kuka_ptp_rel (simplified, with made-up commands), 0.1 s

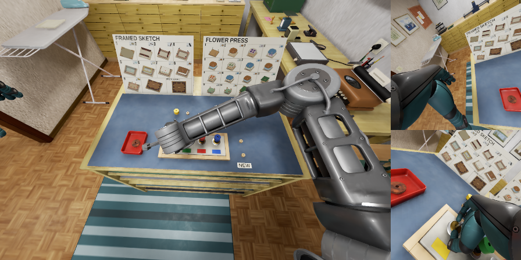R joints 103 26 -112 111 -122 79 -73, 521 -50 904, 0 0 -100, 97 -26 0, 13, tips 17 27 107, 18 65 108, 6 45 64, -11 42 57. L joints 99 53 -61 98 75 -98 40, 560 272 1213, 0 0 -100, -100 0 0, 96, tips 15 12 123, 21 -106 124, 4 -106 125, -13 -107 122. Torso joints 520. Base. Head -24 58. Camera 223 -28 1430, 49 -22 -85, -41 -91 0

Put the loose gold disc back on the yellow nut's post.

R: GRIP(0.0)
